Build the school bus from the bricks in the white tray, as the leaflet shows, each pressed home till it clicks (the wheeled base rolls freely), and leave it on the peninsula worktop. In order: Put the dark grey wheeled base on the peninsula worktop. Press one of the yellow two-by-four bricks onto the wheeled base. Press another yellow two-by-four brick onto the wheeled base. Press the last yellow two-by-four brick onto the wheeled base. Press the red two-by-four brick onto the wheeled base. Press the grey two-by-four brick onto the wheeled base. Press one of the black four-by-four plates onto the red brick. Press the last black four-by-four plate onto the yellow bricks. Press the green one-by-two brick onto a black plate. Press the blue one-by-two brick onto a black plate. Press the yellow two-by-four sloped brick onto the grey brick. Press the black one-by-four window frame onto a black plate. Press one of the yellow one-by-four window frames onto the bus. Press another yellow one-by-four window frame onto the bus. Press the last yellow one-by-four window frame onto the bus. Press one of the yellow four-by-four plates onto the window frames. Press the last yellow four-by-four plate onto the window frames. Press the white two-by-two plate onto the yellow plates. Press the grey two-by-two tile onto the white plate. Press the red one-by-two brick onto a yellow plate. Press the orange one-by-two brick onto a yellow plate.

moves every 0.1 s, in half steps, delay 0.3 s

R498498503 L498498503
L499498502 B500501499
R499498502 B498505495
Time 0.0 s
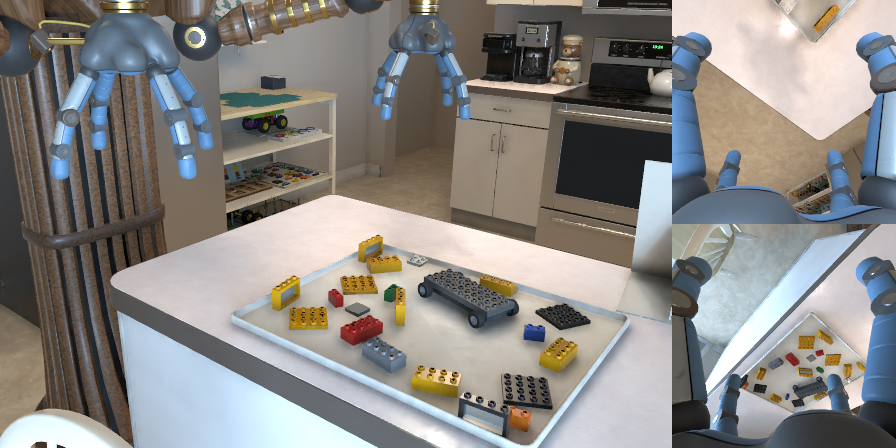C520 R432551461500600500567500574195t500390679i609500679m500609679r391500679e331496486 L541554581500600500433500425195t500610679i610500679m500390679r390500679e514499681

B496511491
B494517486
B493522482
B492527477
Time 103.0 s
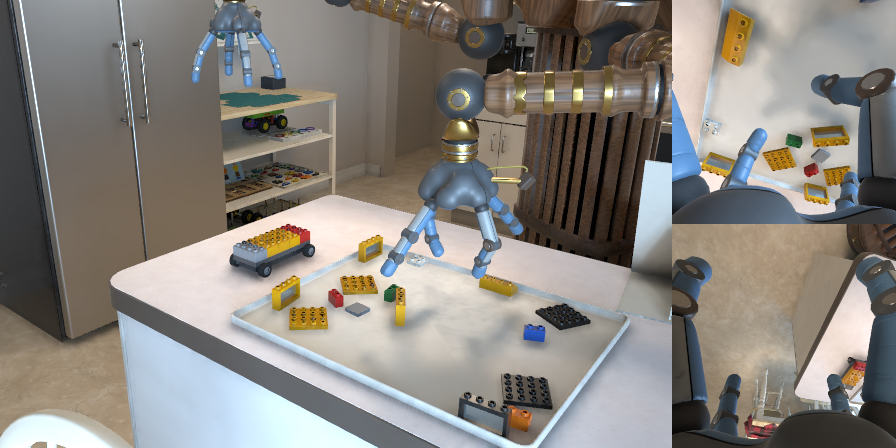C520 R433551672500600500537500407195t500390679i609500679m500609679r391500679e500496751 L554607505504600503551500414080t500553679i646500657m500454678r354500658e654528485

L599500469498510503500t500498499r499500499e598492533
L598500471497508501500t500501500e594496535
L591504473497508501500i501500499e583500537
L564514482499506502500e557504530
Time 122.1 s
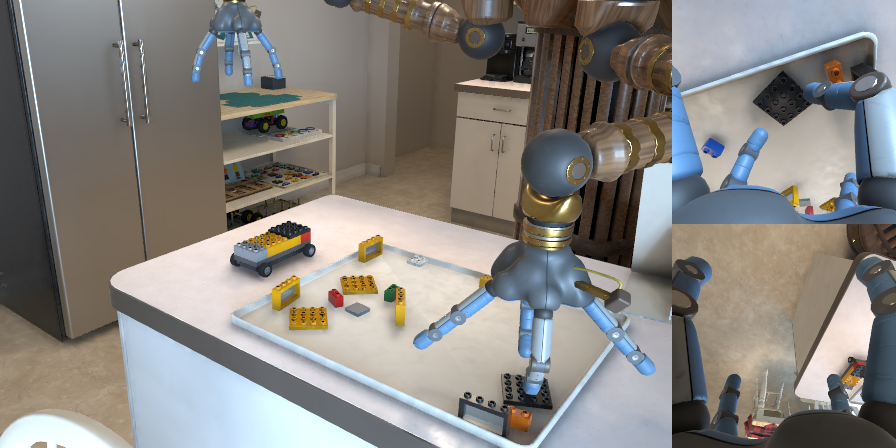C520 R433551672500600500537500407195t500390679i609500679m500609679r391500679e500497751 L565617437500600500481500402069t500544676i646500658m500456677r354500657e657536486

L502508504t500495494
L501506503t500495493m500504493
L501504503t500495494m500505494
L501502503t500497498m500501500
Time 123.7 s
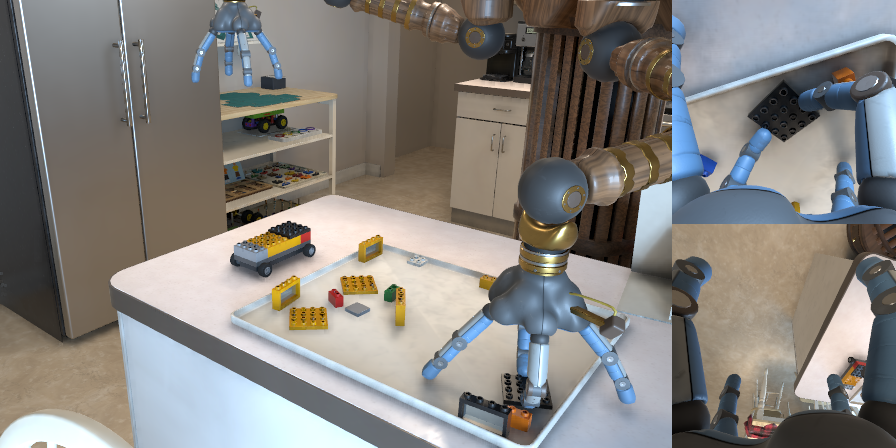C520 R433551672500600500537500407195t500390679i609500679m500609679r391500679e500497751 L565626437500600500481500402052t500535668i629500669m500464668r368500669e657540486

Lt500495497i495500502r507500504
L501496503i496500502
hold
L501496503i498500501r505500502
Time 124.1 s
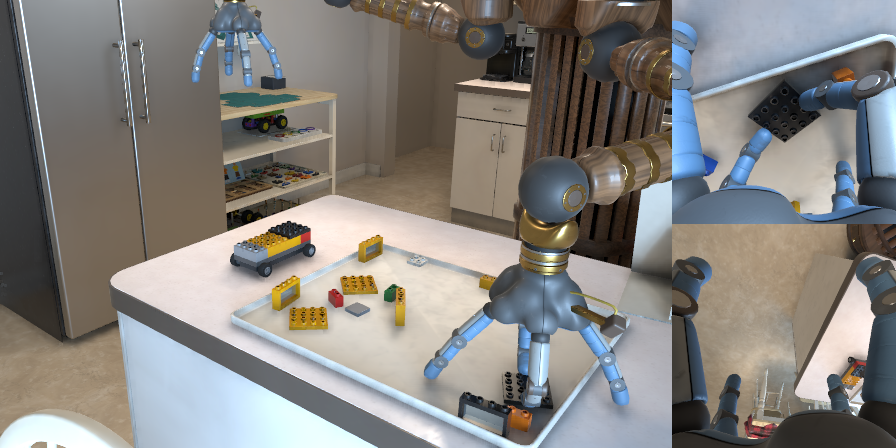C520 R433551672500600500537500407195t500390679i609500679m500609679r391500679e500497751 L565626437500600500481500402052t500536668i620500675m501465667r370500670e657539486

L502490501
L502482501r504500502
L502478504m499506497r505500502
L502474504
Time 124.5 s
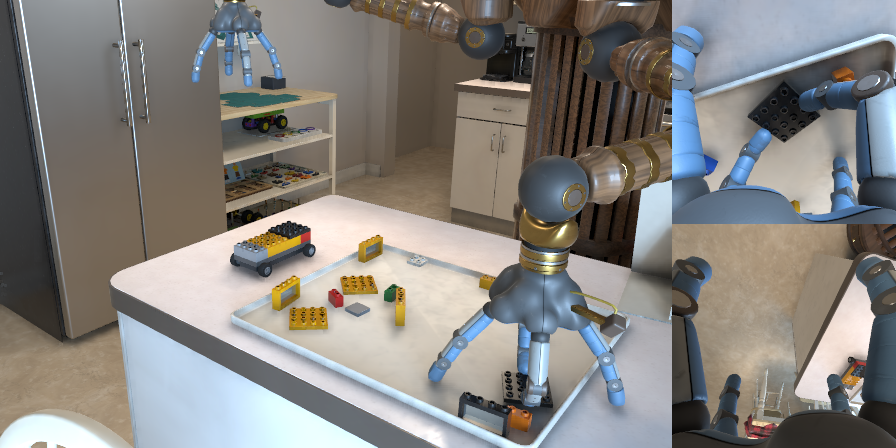C520 R433551672500600500537500407195t500390679i609500679m500609679r391500679e500497751 L565626437500600500481500402052t500536667i617500677m501464667r378500674e657539486

L501458503e491474496
L497440505500498500500
L486426517500494500500
L474426533500492500500
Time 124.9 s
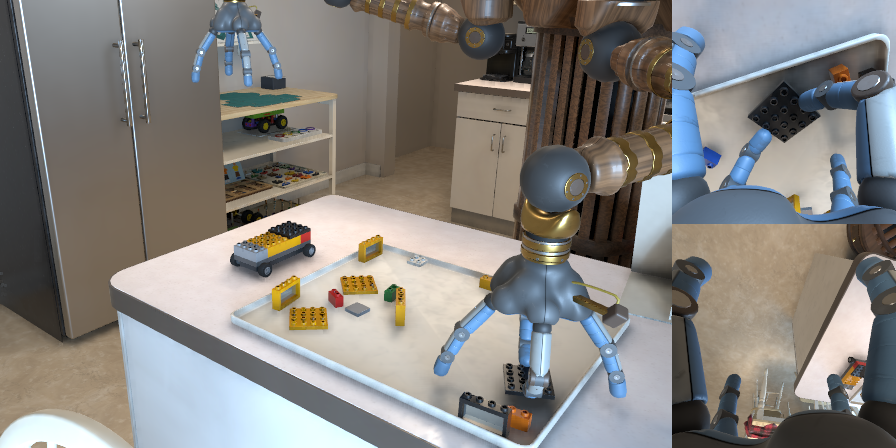C520 R433551672500600500537500407195t500390679i609500679m500609679r391500679e500497751 L565622437500600500481500402053t500536667i616500677m500464667r384500677e658538486

L452450555500486500500e467474495
L435482575501480498500e453488496
L425498582500478500500e446500496
L427502583500478500500e444506497
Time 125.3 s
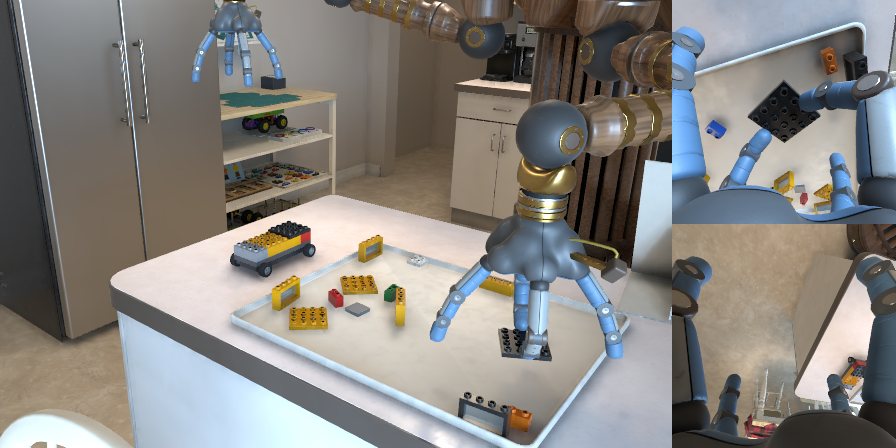C520 R433551672500600500537500407195t500390679i609500679m500609679r391500679e500497751 L563609439500600500484500401053t500536667i616500677m500464667r385500677e657530486

L428500582500478500500e437500497
Re498498492 L428498582500478500500
L428498585500478500500
L428496582500478500500
